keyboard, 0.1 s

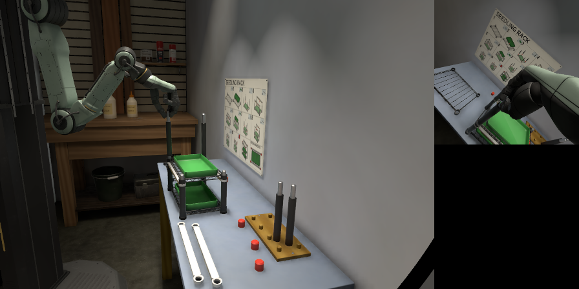R -202 141 1134, 14 99 9, 85 -16 50, 2, tips 19 45 148, 30 64 149, 7 67 149, -14 52 67. Base. Camera 476, 0 23 97, 100 -2 0

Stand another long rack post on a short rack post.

> f4 x2
